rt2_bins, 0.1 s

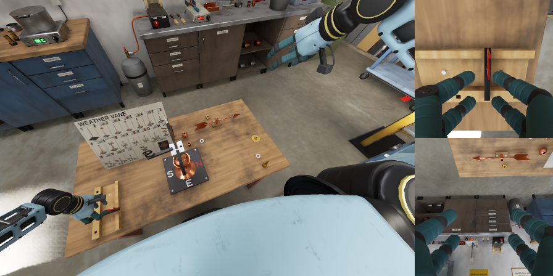R 454 -398 552, 62 0 -79, 0 100 0, 65, tips 19 -41 131, 19 41 131, -19 40 131, -19 -40 131. L 338 401 99, 0 0 -100, -100 -1 0, 21, tips 19 18 131, 19 -19 131, -19 -18 131, -19 18 131. Base. Camera 118 -24 782, 51 -18 -84, -34 -94 0

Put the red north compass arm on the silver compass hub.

0 128 128 128 128 128 128 107 128 128 128 128 128 128 128 128 128 128 128 128 126 129 117 128 128 128 208 128 128 128 128 128 128 128 128 128 128 128 128 128 128 128
